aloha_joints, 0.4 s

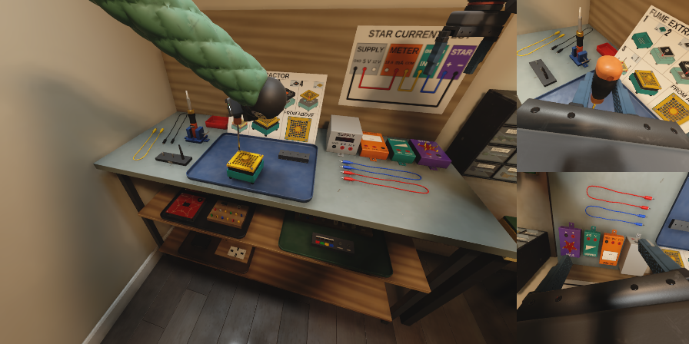R joints -14 122 23 96 121 -92 17, 672 -586 1146, 0 0 -100, 0 100 0, 110. L joints 137 10 -130 118 61 -81 -51, 763 -12 1034, 86 33 -39, 36 -93 0, 33. Torso joints 489. Camera 146 -15 1260, 78 -8 -62, -11 -99 0
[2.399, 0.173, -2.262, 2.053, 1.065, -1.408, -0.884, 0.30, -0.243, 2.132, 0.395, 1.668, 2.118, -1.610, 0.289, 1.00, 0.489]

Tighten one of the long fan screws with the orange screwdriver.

[2.385, 0.167, -2.275, 2.045, 1.051, -1.395, -0.864, 0.21, -0.243, 2.130, 0.394, 1.669, 2.116, -1.608, 0.290, 1.00, 0.490]
